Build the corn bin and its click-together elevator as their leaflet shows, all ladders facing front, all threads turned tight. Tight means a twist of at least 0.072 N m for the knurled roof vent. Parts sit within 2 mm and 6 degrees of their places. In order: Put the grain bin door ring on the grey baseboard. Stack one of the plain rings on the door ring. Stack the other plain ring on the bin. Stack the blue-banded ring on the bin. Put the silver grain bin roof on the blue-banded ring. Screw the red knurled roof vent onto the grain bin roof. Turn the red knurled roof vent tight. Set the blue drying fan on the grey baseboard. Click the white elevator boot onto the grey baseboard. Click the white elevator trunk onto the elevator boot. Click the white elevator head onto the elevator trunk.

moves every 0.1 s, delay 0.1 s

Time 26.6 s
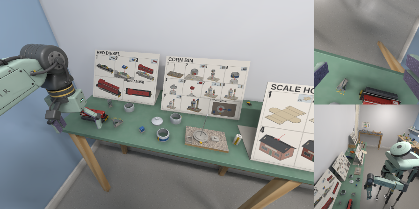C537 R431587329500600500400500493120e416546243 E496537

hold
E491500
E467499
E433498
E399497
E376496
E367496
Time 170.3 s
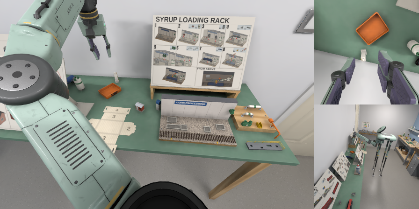C545 R437562394496598520402500481040e440538299 E507545

hold
hold
R500512509500498500500
R500526520500496500500
R501538529500494500500
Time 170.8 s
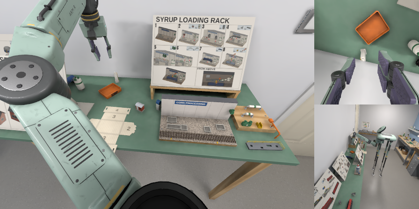C545 R437567398496598520402500478040e441541302 E507545

R501542533500493500500
R500544533501493500500
R500542531501494500500e516519523
R500534523501495501500
R500525516501495501500
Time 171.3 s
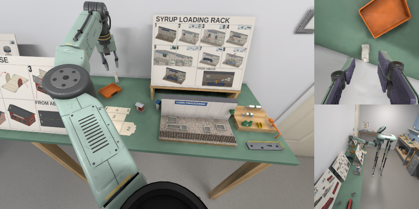C545 R437587413494598519405501468040e447550313 E507545

R499513507
hold
hold
hold
R500507505500498500500
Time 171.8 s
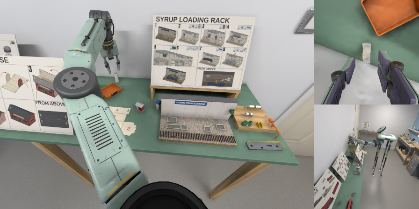C545 R437591416493598520406500465040e450553316 E507545

R499515509500496500500
R499520509500497500500
R498520506
R498518504
R499515503
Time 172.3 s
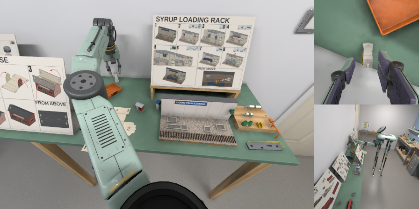C545 R436601419492598520408500462040e452558319 E507545

R499509502
hold
hold
R500499500500500500469
hold
hold
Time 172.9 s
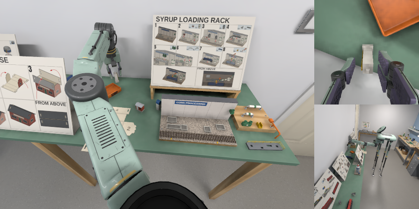C545 R436603420492598520408500461040e451560319 E507545

hold
hold
hold
hold
hold
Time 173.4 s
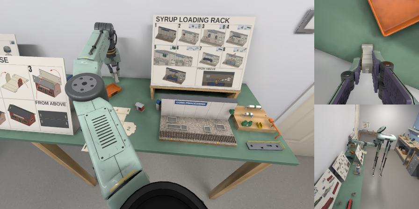C545 R436603420492598520408500461018e451559319 E507545

hold
hold
hold
hold
R500489498
R501476496500502500500
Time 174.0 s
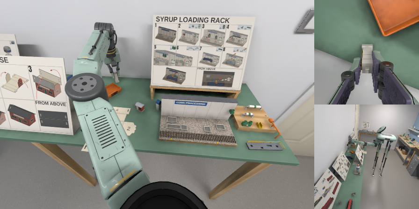C545 R436603420492598520408500461017e451559319 E507545

R502466488498512501500
R503463480496523502500e494480487
R503461474496528501500e489478484
R502461472496528500500e491479484
R502461471495528500500
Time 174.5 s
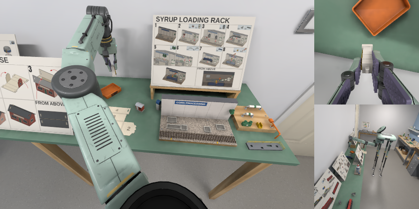C545 R437586412495598518401498488017e449551315 E507545

R502462471495527500500
R502465472496525500500
R502468475497523500500
R502475480498518499500
R501482486498514499500
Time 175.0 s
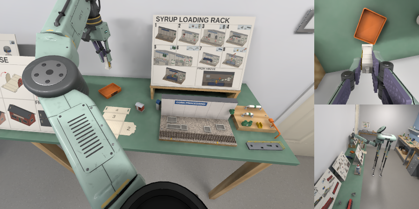C545 R439565397503599512408498538017e446541307 E507545

R500491493
hold
R500500500500500500500
hold
hold
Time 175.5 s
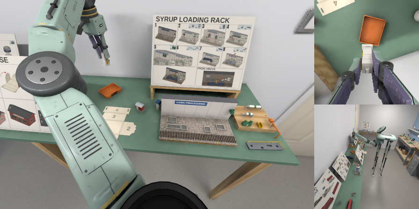C545 R439562394504599510411499546017e446540307 E507545

B500502500
B499505500
B498509500
B498513501
B498517501
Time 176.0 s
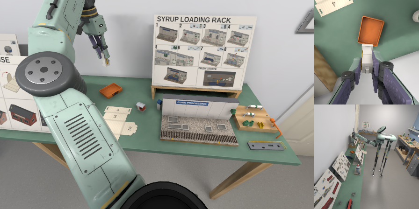C545 R439562394504599511411499546017e445540307 E507545

B497520501
B496524500
B496527500
B495530501
B495532501
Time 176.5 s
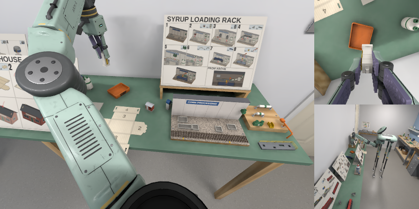C545 R439562394504599511411499546017e444540307 E507545

B495535501
B494537501
B494540502
B493542501
B493543501
